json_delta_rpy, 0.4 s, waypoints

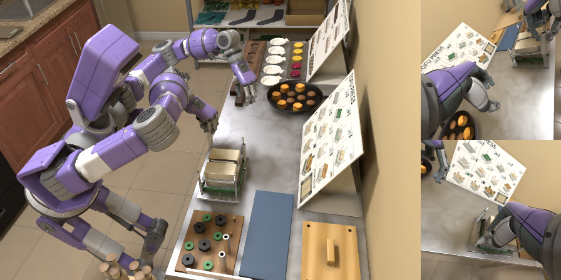R 403 171 144, 3 3 -100, 96 -26 2, 5, tips 16 32 124, 16 59 126, 6 45 65, -10 43 57. L 494 364 150, 1 -1 -100, -70 71 -1, 42, tips 15 -18 125, 23 -76 125, 6 -75 126, -10 -40 66. Base. Camera 705 -759 936, -24 72 -65, 97 23 -10

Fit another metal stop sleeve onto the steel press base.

{"right": {"position": {"x": -0.7, "y": -1.7, "z": -51.8}, "rotation": {"roll": 9.5, "pitch": -2.3, "yaw": 0.0}, "grip": 0.00, "thumb": {"thumb_x": 0.8, "thumb_y": 7.9, "thumb_z": -2.0}, "index": {"index_x": 0.4, "index_y": -7.7, "index_z": -1.9}, "middle": {"middle_x": 0.4, "middle_y": 0.0, "middle_z": -0.3}, "ring": {"ring_x": 0.0, "ring_y": 0.0, "ring_z": 0.8}}, "left": {"position": {"x": 0.0, "y": -0.5, "z": 0.2}, "grip": 0.45, "thumb": {"thumb_x": 0.0, "thumb_y": -0.1, "thumb_z": 0.0}, "index": {"index_x": 0.0, "index_y": 0.3, "index_z": 0.0}, "ring": {"ring_x": 0.0, "ring_y": 0.0, "ring_z": -0.6}}}
